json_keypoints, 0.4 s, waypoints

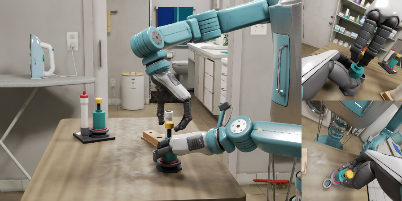R 443 110 846, 19 -7 -98, -91 36 -20, 34, tips 15 22 124, 21 71 126, 4 71 125. L 446 116 775, 45 -77 -45, -87 -50 -1, 34, tips 16 -21 124, 21 -69 125, 4 -70 125. Base. Camera 417 1245 1136, 7 -98 -20, -100 -7 0
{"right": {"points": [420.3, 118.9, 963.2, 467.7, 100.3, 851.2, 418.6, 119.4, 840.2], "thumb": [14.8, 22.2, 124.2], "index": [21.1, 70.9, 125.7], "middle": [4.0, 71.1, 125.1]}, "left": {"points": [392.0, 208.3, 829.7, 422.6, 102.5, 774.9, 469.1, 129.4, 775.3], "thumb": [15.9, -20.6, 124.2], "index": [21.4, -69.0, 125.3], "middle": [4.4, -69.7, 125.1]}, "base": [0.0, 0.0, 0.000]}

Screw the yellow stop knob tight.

{"right": {"points": [419.7, 118.2, 962.4, 461.2, 103.6, 849.2, 426.4, 116.2, 841.1], "thumb": [14.8, 26.0, 124.4], "index": [21.1, 60.6, 125.7], "middle": [4.0, 61.2, 125.3]}, "left": {"points": [391.7, 208.4, 824.5, 428.3, 106.7, 768.9, 462.1, 126.3, 769.0], "thumb": [12.6, -39.8, 119.2], "index": [20.4, -56.6, 122.2], "middle": [4.2, -63.4, 123.0]}, "base": [0.1, 0.0, 0.000]}
